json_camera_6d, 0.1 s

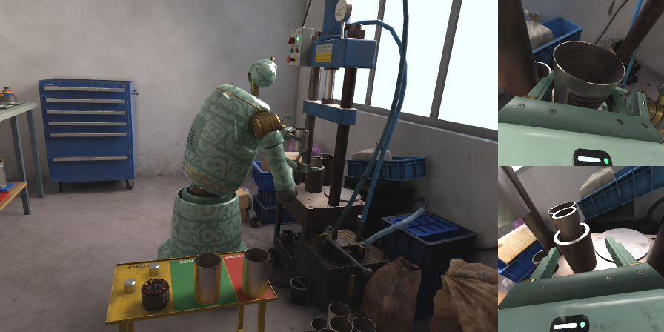R 343 7 1906, 69 4 72, 69 27 -67, 87. L 322 -163 2015, 86 42 -29, -41 23 -88, 83. Base. Camera 1141, 5 -96 -28
{"right": {"position": [0.343, 0.007, 1.906], "rotation": [0.221, -0.962, -0.159, 0.687, 0.270, -0.674], "gripper": 0.087}, "left": {"position": [0.322, -0.163, 2.015], "rotation": [0.304, -0.876, -0.373, -0.408, 0.234, -0.882], "gripper": 0.083}, "base": [0.000, 0.000, 0.000]}

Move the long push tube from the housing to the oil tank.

{"right": {"position": [0.351, -0.022, 1.933], "rotation": [0.185, -0.976, -0.116, 0.761, 0.217, -0.611], "gripper": 0.087}, "left": {"position": [0.322, -0.164, 2.015], "rotation": [0.303, -0.877, -0.374, -0.408, 0.235, -0.882], "gripper": 0.073}, "base": [0.000, 0.000, 0.001]}
